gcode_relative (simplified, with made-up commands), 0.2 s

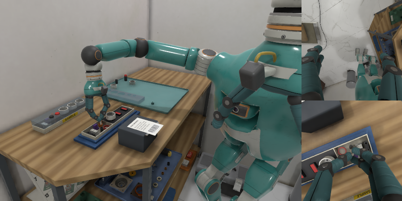R 599 -285 81, 3 20 -98, 98 19 7, 0, tips 0 -7 145, 12 8 147, -12 4 146. L 522 263 288, 0 0 -100, 0 -100 0, 126, tips 0 75 145, 12 -74 147, -12 -74 147. Base. Camera 783 371 462, -49 -76 -42, -85 53 3

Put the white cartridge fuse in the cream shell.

T1 M100 (index) 0.0 -1.0 -0.8
